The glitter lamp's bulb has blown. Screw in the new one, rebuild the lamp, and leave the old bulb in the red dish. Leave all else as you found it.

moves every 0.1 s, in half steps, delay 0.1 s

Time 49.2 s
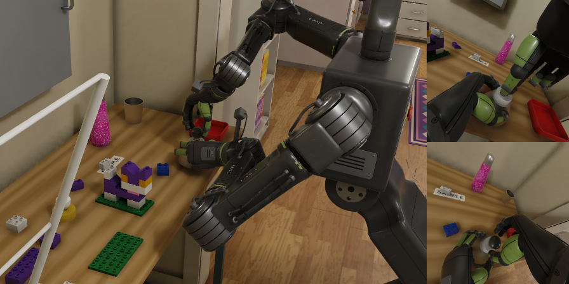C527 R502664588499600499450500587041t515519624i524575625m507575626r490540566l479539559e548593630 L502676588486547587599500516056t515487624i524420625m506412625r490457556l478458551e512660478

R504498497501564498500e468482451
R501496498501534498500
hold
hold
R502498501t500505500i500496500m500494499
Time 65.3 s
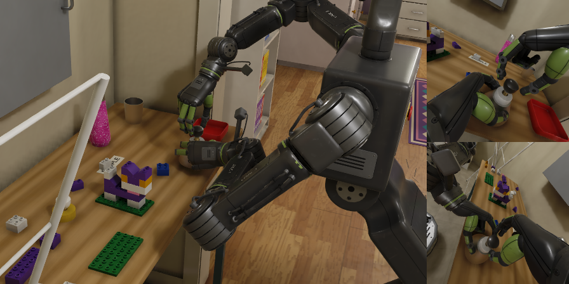C527 R502663589500600500430500429042t515518624i524575625m506575626r490540566l478539559e573582648 L503676588486547587599500516056t515487624i524420625m506413626r490457556l478458551e511660478

R502498496500538500500e488432465
R504500497501538498500e490456475
R504500497499538497500e496492494
R503500499499544497500e505534518
R503500499499562497500
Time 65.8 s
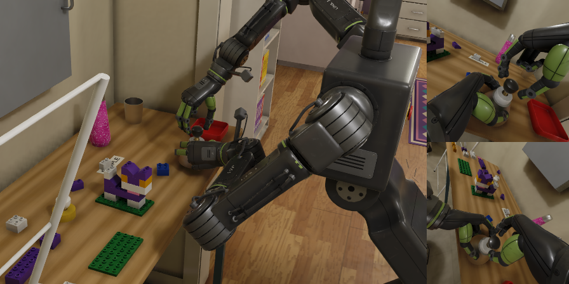C527 R503663589501600500409501459042t515518624i524575625m506575626r490540566l478539559e571575645 L503676588486547587599500516056t515487624i524420625m506412626r490457556l478458551e512660478

R499498502500578500500
R498498499500590500500
R499498497501600498500e439512461
R499500497501608498500
R501500498501612498500e421504430
